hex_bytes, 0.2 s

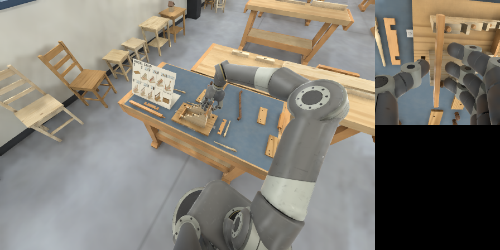R 153 665 569, -8 100 4, -89 -9 45, 23, tips 0 -24 176, 30 22 178, 0 22 178, -30 22 178. Base. Camera 869, 0 84 54, 100 0 0

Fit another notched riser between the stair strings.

800800800800800800E9B8008407FF8007C08018007B78038007BE800800800800
